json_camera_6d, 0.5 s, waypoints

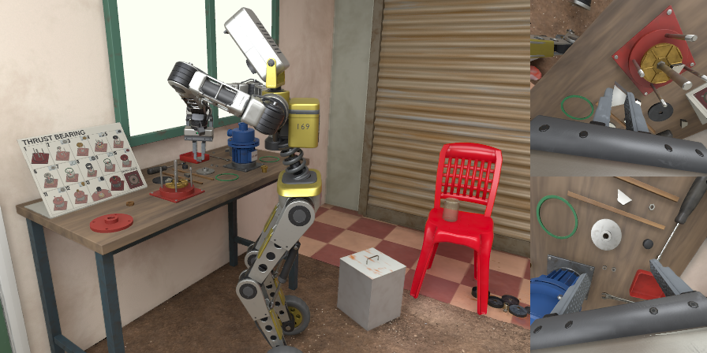R -308 -203 1980, 0 95 31, -100 -3 9, 94. L -269 -83 1708, -5 92 39, -100 -4 -4, 20. Base. Camera 591, 0 -95 -31
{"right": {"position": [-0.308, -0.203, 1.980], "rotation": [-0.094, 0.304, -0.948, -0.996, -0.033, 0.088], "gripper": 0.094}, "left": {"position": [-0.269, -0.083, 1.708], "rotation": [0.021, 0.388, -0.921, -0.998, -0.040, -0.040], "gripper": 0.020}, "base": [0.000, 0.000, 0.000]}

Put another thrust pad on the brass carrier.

{"right": {"position": [-0.308, -0.203, 1.980], "rotation": [-0.094, 0.304, -0.948, -0.996, -0.033, 0.089], "gripper": 0.094}, "left": {"position": [-0.323, -0.065, 1.666], "rotation": [-0.106, 0.386, -0.916, -0.988, -0.147, 0.053], "gripper": 0.009}, "base": [0.000, 0.000, 0.000]}
